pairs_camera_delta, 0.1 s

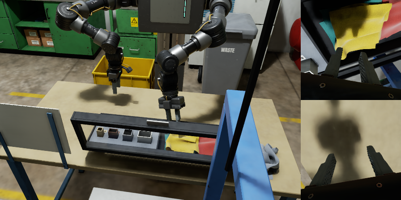R -188 -65 1415, -1 83 55, -16 55 -82, 61. L 108 104 1148, 15 97 21, 81 1 -59, 32. Base. Camera 884, 0 -80 -60

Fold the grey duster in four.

R: position x=+0 y=+0 z=+0 | L: position x=+11 y=-8 z=-11 rotation rx=+4.8 ry=-7.1 rz=+0.4 | base forward=+0 left=+0 turn_left=+0.0
